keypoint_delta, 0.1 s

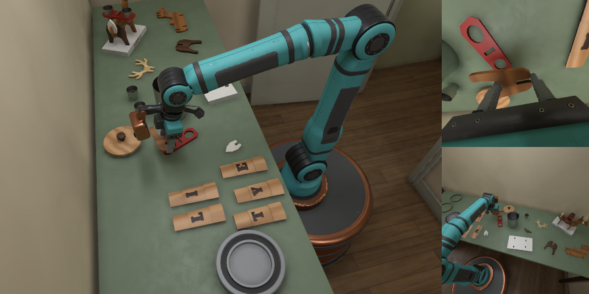R -175 805 663, -22 97 -4, 36 5 -93, 62. Camera 894, 0 78 62, 100 0 0

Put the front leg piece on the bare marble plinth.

R538477509477487503493507536
